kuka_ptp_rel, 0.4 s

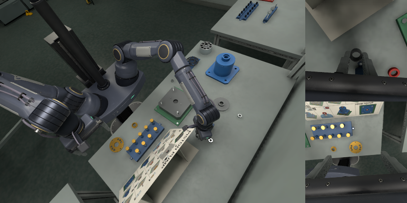R joints 2 4 14 100 -21 82 16, 381 -232 1136, 0 0 -100, 0 -100 0, 110. L joints 0 70 16 51 -32 68 -106, 631 107 853, -6 -8 -99, -80 61 0, 26. Torso joints 539. Base. Camera 733 -143 1649, -46 28 -84, 74 65 -19

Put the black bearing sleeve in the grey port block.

L: PTP_REL {A1 1.23, A2 -14.34, A3 0.03, A4 16.34, A5 2.16, A6 -2.02, A7 7.77}
L: GRIP(15.8)
